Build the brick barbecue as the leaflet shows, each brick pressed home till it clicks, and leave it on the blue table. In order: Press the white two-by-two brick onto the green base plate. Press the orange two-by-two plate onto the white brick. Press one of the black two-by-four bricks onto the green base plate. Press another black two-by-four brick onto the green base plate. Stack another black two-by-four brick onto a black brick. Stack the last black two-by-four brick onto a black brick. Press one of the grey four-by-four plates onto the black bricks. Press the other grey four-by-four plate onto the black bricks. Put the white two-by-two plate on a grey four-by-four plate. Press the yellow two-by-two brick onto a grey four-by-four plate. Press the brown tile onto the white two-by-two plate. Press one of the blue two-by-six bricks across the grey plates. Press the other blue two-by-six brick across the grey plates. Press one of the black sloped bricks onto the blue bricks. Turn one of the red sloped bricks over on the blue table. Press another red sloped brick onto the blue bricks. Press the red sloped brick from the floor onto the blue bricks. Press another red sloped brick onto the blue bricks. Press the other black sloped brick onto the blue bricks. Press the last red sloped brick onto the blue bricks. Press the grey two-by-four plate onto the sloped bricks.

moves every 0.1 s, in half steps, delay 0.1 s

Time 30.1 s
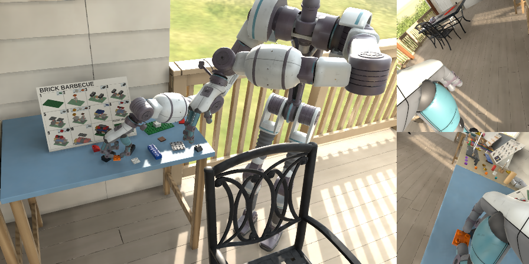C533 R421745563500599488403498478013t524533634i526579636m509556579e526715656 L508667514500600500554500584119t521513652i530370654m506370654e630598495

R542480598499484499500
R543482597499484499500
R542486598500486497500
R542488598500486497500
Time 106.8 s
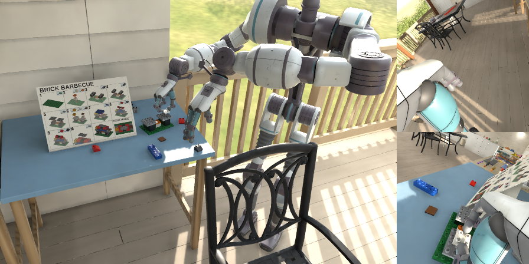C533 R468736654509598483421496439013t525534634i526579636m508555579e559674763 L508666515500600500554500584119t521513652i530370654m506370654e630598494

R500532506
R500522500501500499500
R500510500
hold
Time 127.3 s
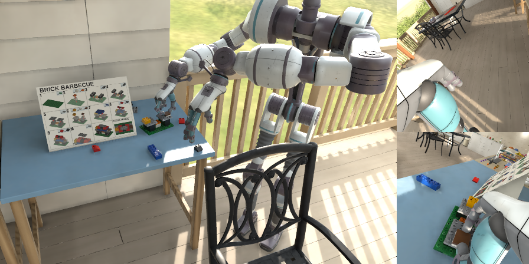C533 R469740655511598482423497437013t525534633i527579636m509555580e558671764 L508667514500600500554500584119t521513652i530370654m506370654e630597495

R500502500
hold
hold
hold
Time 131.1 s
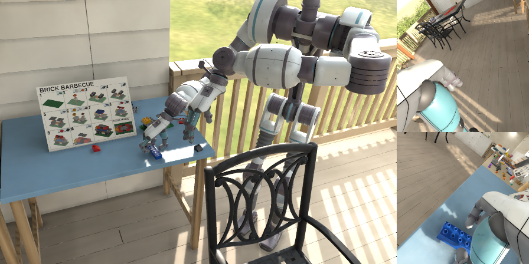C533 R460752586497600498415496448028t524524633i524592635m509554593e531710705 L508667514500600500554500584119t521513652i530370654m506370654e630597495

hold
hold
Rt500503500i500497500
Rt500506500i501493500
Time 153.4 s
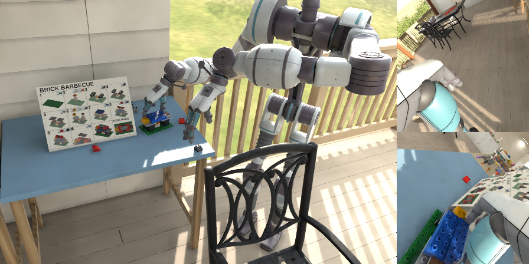C533 R452736648488598515422500437062t520501654i521611655m509556579e557701736 L508667514500600500554500584119t521513652i530370654m506370654e630598495

hold
Rt500499500i500500499
hold
Rt500496500i500504500
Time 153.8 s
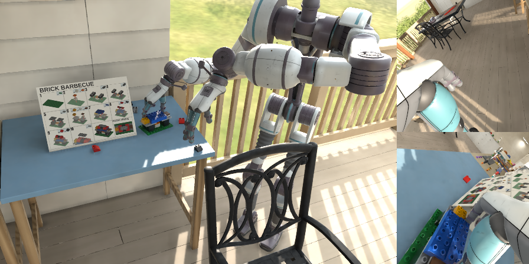C533 R452736648488598515422500437065t520498653i521613654m509556579e557701736 L508667514500600500554500584119t521513652i530370654m506370654e630598495

hold
Ri500504500m500499502
Rt501500500i501503500m500499507
R500492500t501501500m500498509
R500478500m500499509
R500468500m500500506
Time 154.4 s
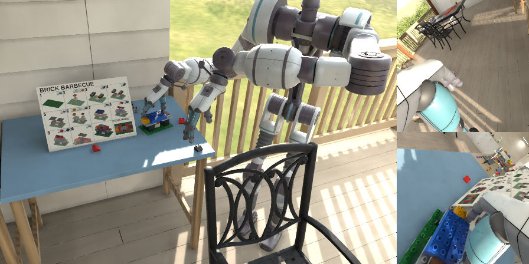C533 R452736648488598515422500437070t521496653i521619654m509554585e557701736 L508667514500600500554500584119t521513652i530370654m506370654e630598495

R500466500m500501504
R500476500
R500488500
Rm500500501
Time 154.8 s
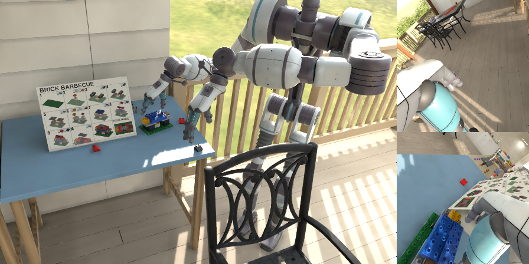C533 R452730648488598515422500437070t521496653i522620654m509554592e555700737 L508667514500600500554500584119t521513652i530370654m506370654e630597495

hold
hold
R500500500497500497500t501502500i500495500
R500500500494500494500t501506500i500492500
R501500499492500494500t500509500i500490500
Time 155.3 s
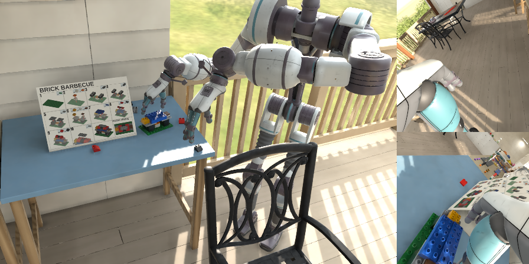C533 R452729648489598514422500437067t521497654i522616654m509554593e554700737 L508667514500600500554500584119t521513652i530370654m506370654e630598495

R501500499492500494500t500510500i500490500
R501502499492500494500t500510500i500489495
R501504499492500494500t500509496i501489489
R503506500490500493500t501510489i501495492
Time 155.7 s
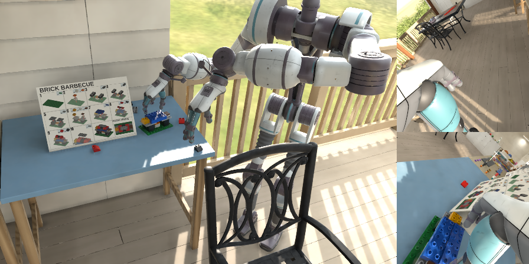C533 R453729647493599508422500437047t522510653i522601651m509554593e555700737 L508667514500600500554500584119t521514652i530370654m506370654e630598495

R503510500490500493500t501508488i500498494
R501516499492500494500t501505501i500496500m500500499
R501520499492500494500t499498503i500499498m499500500
R500520500t500500496i500500498m500500501
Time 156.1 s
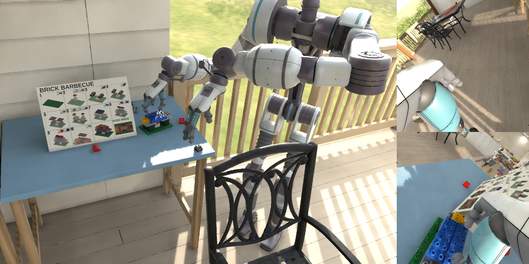C533 R453732647498600502422500437035t523519647i523595644m509554592e556701737 L508667514500600500554500584119t521514652i530370654m506370654e630598495

R500522500t501504494i500498499m500500499
R500530500t502509495i501493500m500499496e514510492
R500532500t500499498i500501499m500500501e514510492
R501534501t499495499i499505499m500500502e513508493
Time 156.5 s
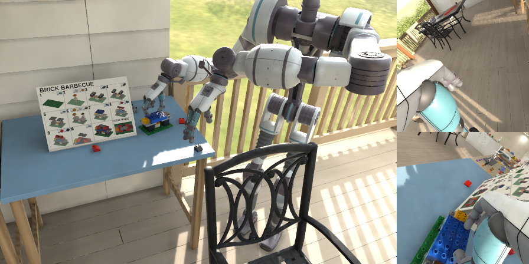C533 R453735647499600500422499437027t524525641i523591642m508554590e557701736 L508667514500600500554500584119t521514652i530370654m506370654e630598495

R501538501501498499500t499493499i499506499
R499536499504498493500t499492501i499506501
R499534499506498489500t499491502i499506501
R500532500500498497500t497491503i499507502
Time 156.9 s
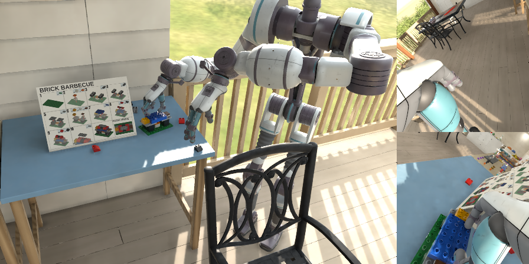C533 R453736647501600502422502437029t524523637i524592639m508554593e556702736 L509667514500600500554500584119t521514652i530370654m506370654e630598495

R506532503493498507500t496492503i499509504
R507532504490498513500i498511504
R504532504488498511500t498491504i498511504
Rt498489504
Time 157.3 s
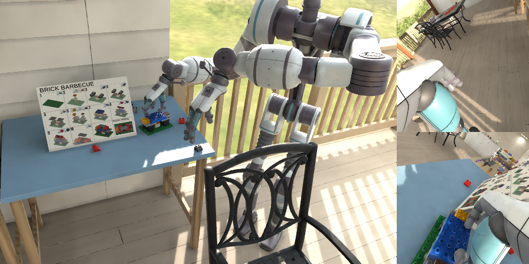C533 R454736647496600499422496438030t523524637i523595641m508554593e559702736 L509667514500600500554500584119t521513652i530370654m506370654e630598495

R499530501t498488505i499508502
R497510500500496497500t497487504
R494488500506496492500t497486504
R489468505t496487503i499507501
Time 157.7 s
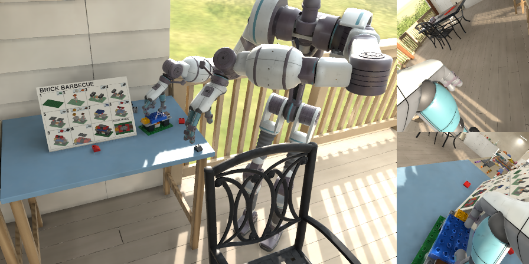C533 R454735647497600499422497437034t522521639i523598643m508554593e560702736 L508667514500600500554500584119t521513652i530370654m506370654e630598494

R487456512t498494501i500503500
R493466513499500501500t502505500i501495499
Rt504507499i501494498
Rt503506499
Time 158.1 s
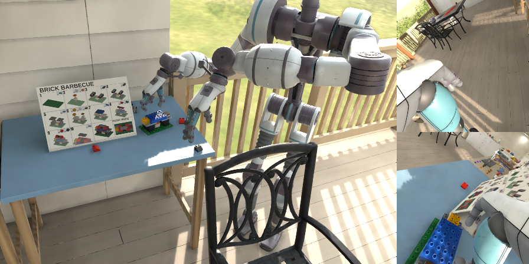C533 R452728649499600500423499437041t521515641i523600643m508554593e555699738 L508666514500600500554500584119t521514652i530370654m506370654e630597494

R499502499i500498499
hold
Ri500499500
R497494514497508500500t501504494i501496494
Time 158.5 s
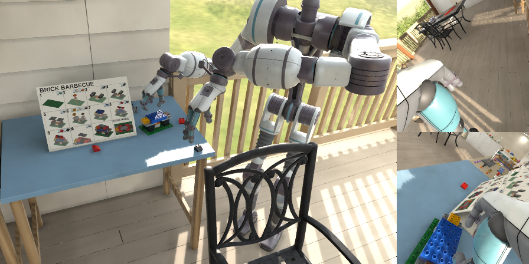C533 R452729648499600500423499437035t523519640i523597641m508554593e555699738 L508666514500600500554500584119t521513652i530370654m506370654e630597494

R492486535493524501500t500503500i500497500
R489486558487538501500t500507499i501493499m500500497
R484494573486550503500t501502497i501498497m500501500
R480502580487556504500t500502499i500498498m500500499
